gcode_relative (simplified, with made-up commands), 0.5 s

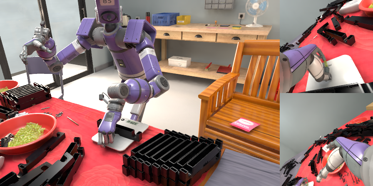R 552 -102 323, 24 89 -38, 95 -29 -9, 96, tips 15 -12 123, 21 106 124, 4 106 125, -13 107 122. L 621 352 14, 1 0 -100, -97 -23 -1, 14, tips 17 -27 106, 18 -67 108, 6 -44 66, -10 -42 59. Camera 1169 872 557, -77 -50 -40, -53 85 -3

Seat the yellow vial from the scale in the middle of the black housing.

T2 G91 G1 X-11.5 Y0.0 Z48.7 A1.0 B1.0 C9.5 S10.1
